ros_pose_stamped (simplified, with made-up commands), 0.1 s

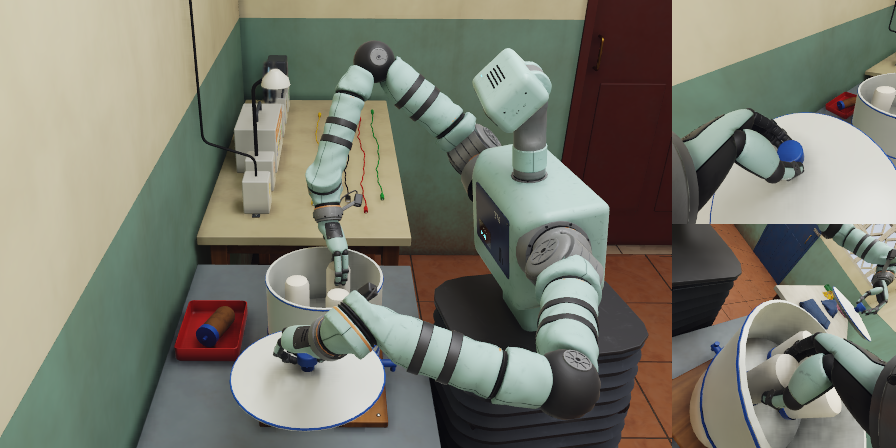R 399 -99 259, 0 0 -100, -3 100 0, 44, tips 12 12 105, 17 69 105, 3 69 105. L 517 304 367, -18 -47 -86, -93 36 0, 27, tips 13 -18 104, 17 -57 105, 3 -58 105. Base. Camera 615 1195 1081, -14 -87 -47, -99 16 0
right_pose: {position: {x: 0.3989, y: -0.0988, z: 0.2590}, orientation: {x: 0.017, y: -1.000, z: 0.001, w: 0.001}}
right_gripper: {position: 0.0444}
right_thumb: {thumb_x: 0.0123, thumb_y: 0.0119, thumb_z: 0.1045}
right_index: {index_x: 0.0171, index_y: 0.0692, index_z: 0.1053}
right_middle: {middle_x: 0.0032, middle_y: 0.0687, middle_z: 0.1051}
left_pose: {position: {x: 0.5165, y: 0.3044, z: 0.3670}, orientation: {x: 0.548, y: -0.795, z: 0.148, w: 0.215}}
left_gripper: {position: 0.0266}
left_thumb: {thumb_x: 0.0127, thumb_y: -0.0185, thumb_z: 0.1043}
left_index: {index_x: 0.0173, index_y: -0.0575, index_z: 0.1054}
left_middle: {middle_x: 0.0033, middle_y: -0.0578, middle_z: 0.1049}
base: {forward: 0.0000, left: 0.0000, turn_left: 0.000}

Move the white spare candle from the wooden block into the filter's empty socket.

right_pose: {position: {x: 0.3986, y: -0.0994, z: 0.2577}, orientation: {x: -0.059, y: -0.998, z: 0.001, w: 0.002}}
right_gripper: {position: 0.0298}
right_thumb: {thumb_x: 0.0141, thumb_y: 0.0396, thumb_z: 0.0976}
right_index: {index_x: 0.0163, index_y: 0.0491, index_z: 0.1014}
right_middle: {middle_x: 0.0040, middle_y: 0.0589, middle_z: 0.1031}
left_pose: {position: {x: 0.5165, y: 0.3043, z: 0.3680}, orientation: {x: 0.548, y: -0.795, z: 0.148, w: 0.214}}
left_gripper: {position: 0.0120}
left_thumb: {thumb_x: 0.0143, thumb_y: -0.0345, thumb_z: 0.1003}
left_index: {index_x: 0.0169, index_y: -0.0461, index_z: 0.1023}
left_middle: {middle_x: 0.0037, middle_y: -0.0537, middle_z: 0.1033}
